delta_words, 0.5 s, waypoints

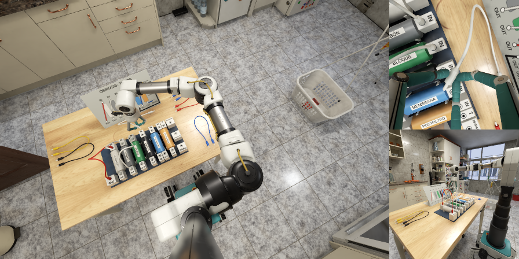R -342 972 398, -13 99 2, 44 4 90, 8, tips 0 -15 199, 4 7 197, -5 7 196. Base. Camera 1124, 0 93 36, 100 0 0

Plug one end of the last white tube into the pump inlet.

R left 8 down 29 near 9 tipaway 7 ccw 9 tipleft 25 close 8t500517494i489489494m511489494 B500500500
